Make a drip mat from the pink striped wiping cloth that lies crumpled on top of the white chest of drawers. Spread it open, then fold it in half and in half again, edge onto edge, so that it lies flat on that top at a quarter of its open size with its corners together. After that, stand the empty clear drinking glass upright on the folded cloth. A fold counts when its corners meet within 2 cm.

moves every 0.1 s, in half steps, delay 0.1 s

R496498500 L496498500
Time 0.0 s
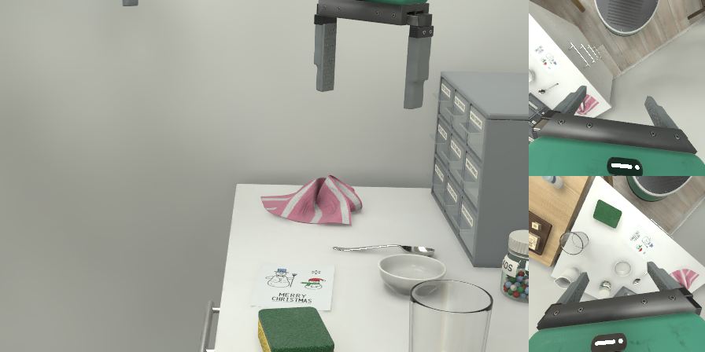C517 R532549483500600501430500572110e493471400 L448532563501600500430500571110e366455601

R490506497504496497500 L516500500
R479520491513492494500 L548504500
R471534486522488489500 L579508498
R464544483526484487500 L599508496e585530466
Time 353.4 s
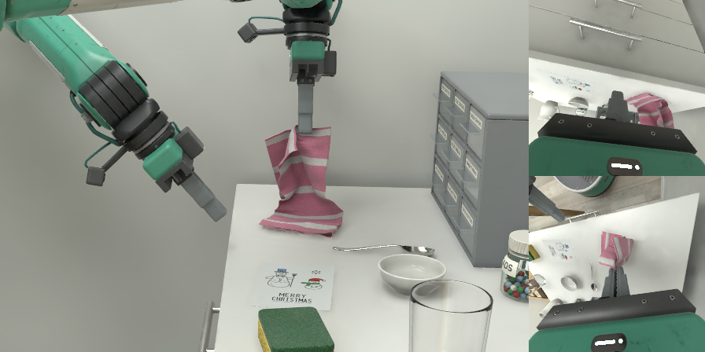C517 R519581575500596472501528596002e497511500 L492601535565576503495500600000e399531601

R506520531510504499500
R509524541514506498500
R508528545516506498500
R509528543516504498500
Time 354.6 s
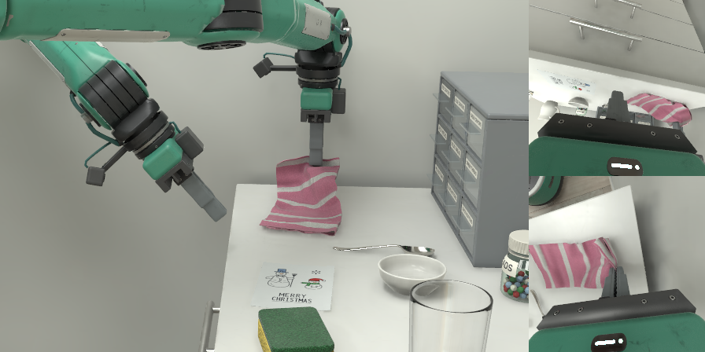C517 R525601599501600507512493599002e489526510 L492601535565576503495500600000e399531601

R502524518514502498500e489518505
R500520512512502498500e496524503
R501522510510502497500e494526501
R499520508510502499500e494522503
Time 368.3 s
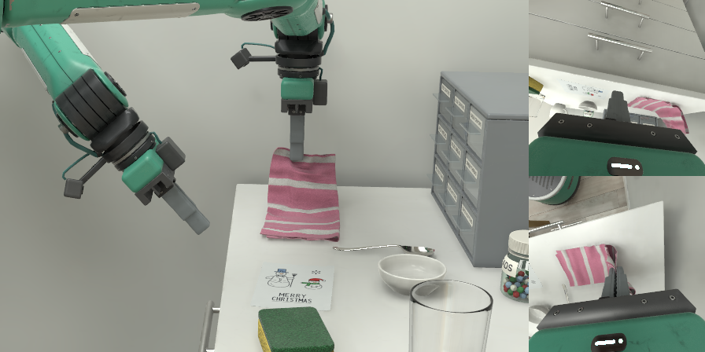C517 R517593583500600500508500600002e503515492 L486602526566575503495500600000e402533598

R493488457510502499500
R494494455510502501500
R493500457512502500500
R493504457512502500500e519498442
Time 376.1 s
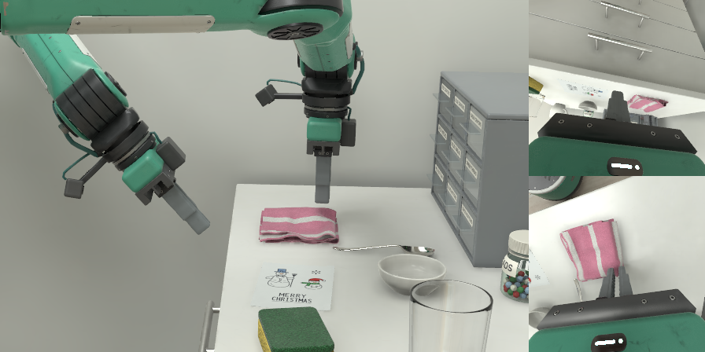C517 R527605565499600500512500599009e509519478 L487602526566575503495500600000e402533598

R498522504
R498520504
R498514502500498498497
R496510500
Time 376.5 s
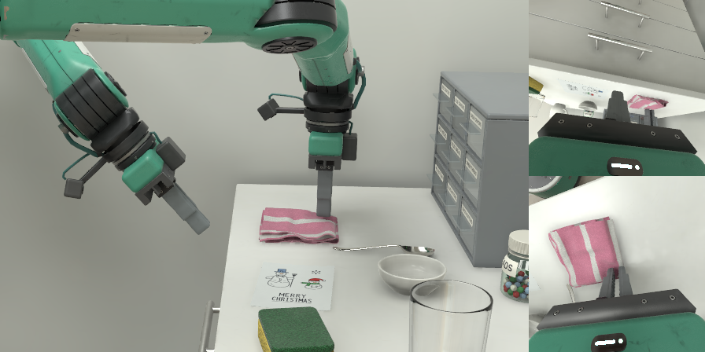C517 R527610566499600500512500599009e508523480 L487602525566575503495500600000e402533598

R496508500
R498506500500500500508
hold
hold
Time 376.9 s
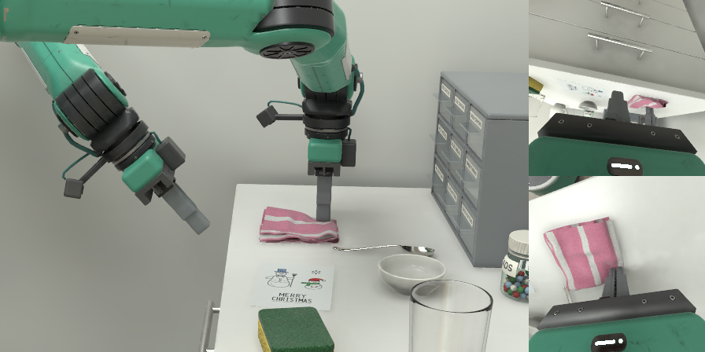C517 R527612566500600500511500599003e508524481 L487602525566575503495500600000e402533598

hold
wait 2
R496502500496502500500
R496500500492502501500
R496494500
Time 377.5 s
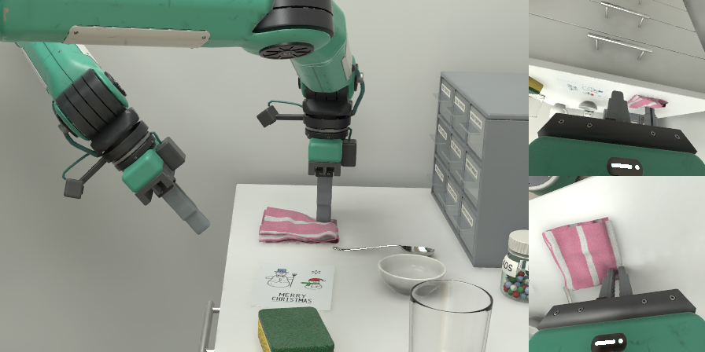C517 R527613567500600499511501599009e508524482 L487602525566575503495500600000e402533598

R496484500
R488466499
R474458497e502472496 Le500500500
R460470499
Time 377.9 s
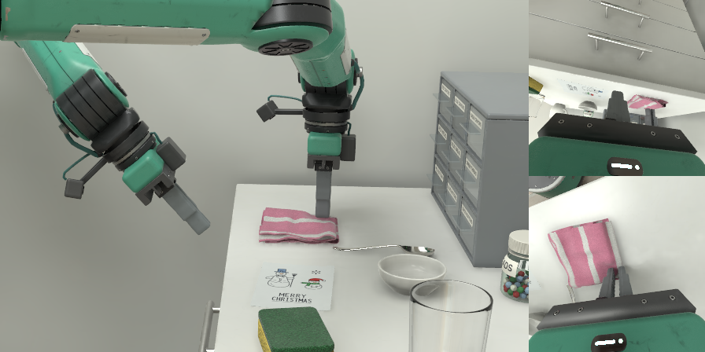C517 R526609566499600496512504599009e508522482 L487602526566575503495500600000e402533598

R453488502
R465508504
R483520506
R493524505
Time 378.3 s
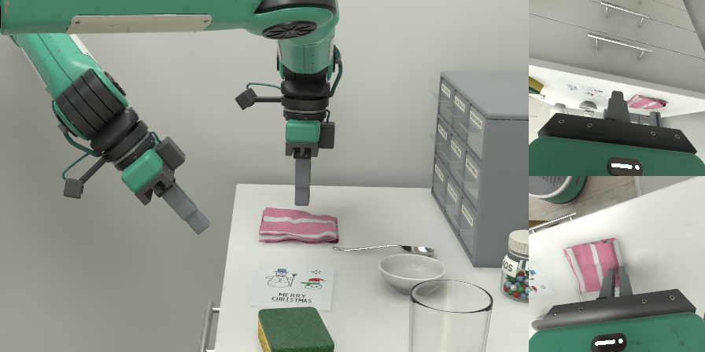C517 R518607567500600496512504599009e508519481 L486602525566575503495500600000e402533598

R498520504
R498514502
R498510502
R498508500500498500497
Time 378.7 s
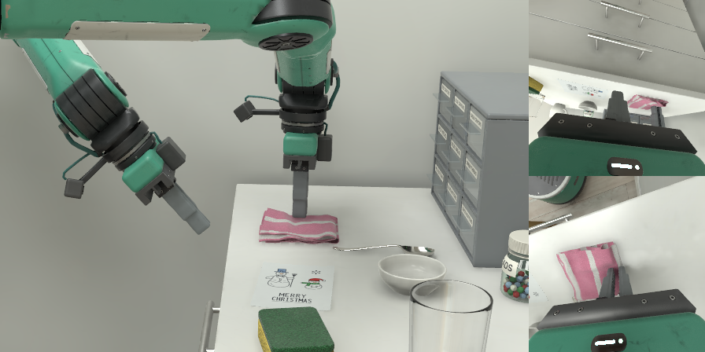C517 R518611568499600496512504599009e507522483 L487602526566575503495500600000e402533598

R498504500
R496502500500500498508
hold
R498502500
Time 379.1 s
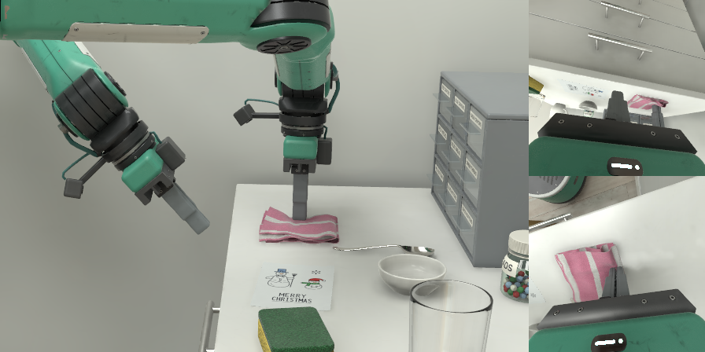C517 R518612568500600496511504599002e507523483 L486602525566575503495500600000e402533598

R498502500500500500497
hold
R498502498500500500507
hold
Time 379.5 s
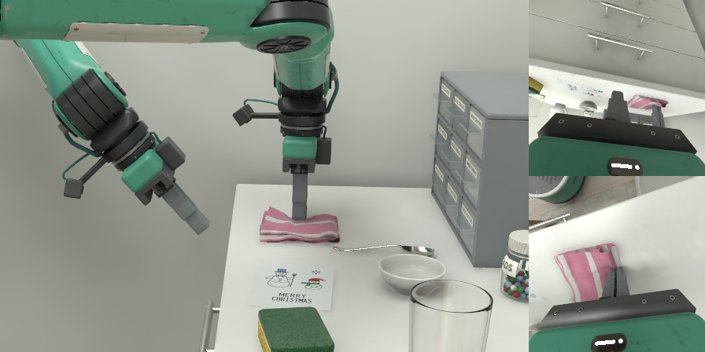C517 R518612568500600497511503599002e507523483 L486602525566575503495500600000e402533598

hold
hold
R496492498
R494480497
R486464496
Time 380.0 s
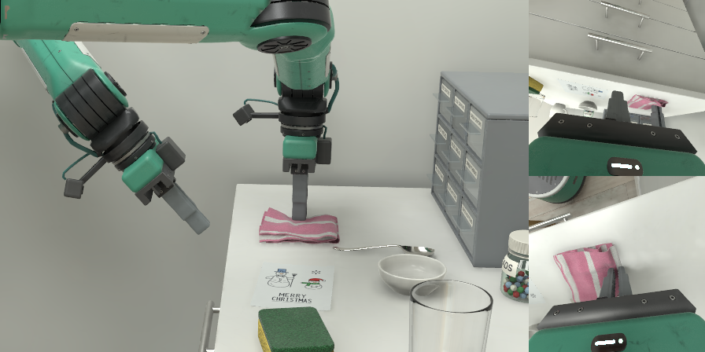C517 R518612568500600496511504599008e507522483 L487602526566575503495500600000e402533598

R475454493e505472493
R459466489e503474490
R449488488e502490496
R463510493e499506506
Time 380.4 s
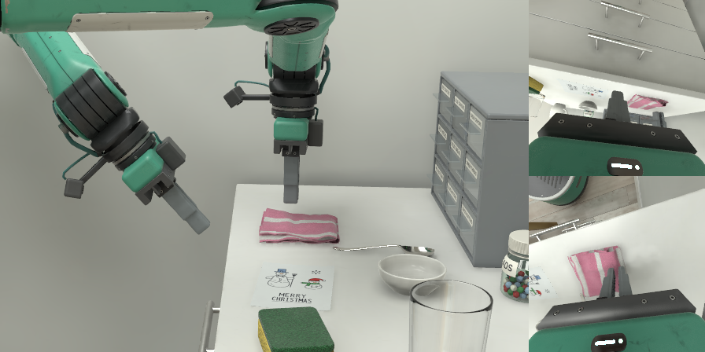C517 R513605566500600497511503599008e508517480 L487602525566575503495500600000e402533598

R484524500e497514512
R494530501
R496524503
R498516502
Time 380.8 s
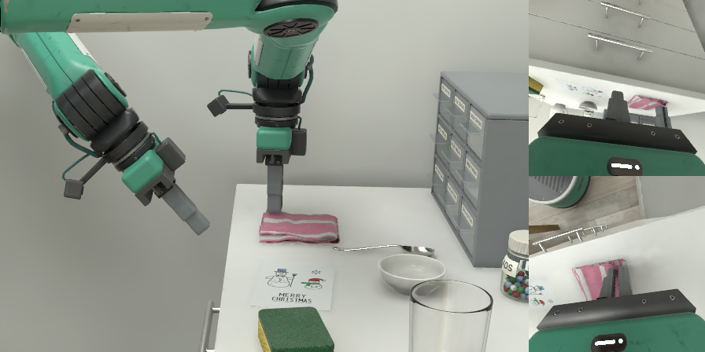C517 R508609566500600496511504599008e508519481 L487602525566575503495500600000e402533598

R498512500
R498508500
R498506500
R498506500
